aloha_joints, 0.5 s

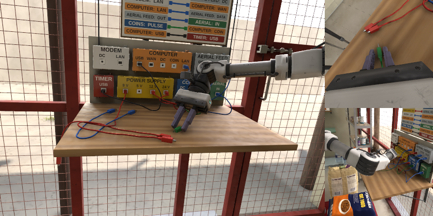R joints 87 72 -103 99 -64 78 -93, 620 -120 18, -10 70 -70, 99 15 2, 25. Torso joints 684. Base. Camera 254 361 231, 65 -71 -26, -72 -69 7
[1.517, 1.265, -1.802, 1.722, -1.109, 1.356, -1.622, 0.23, 0.684, 0.000, 0.000, 0.000]

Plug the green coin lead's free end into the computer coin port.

[1.512, 1.266, -1.802, 1.711, -1.112, 1.357, -1.626, 0.00, 0.684, 0.000, 0.000, 0.000]
